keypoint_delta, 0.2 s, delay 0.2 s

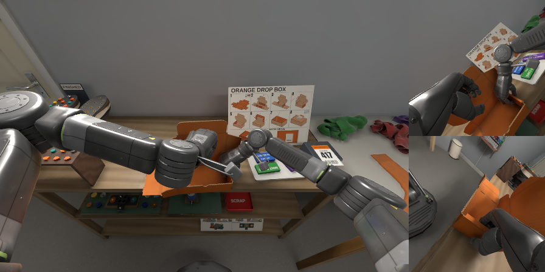R 100 589 377, 1 100 0, -100 1 -9, 3, tips 15 35 123, 21 53 124, 3 54 124, -12 54 120, -28 54 109. L 17 382 321, 11 95 30, -30 31 -90, 22, tips 15 -28 124, 21 -65 126, 4 -66 125, -13 -66 121, -27 -68 109. Base. Head 0 42. Camera 1410, 0 69 73, 100 0 0

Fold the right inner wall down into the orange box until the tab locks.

R501506499496499500505499501t502531485i499479489m502489494r500498499l501499500 L544590462517484554513471539t500500500i500500500m500500500r500501500l500500500 B500500500
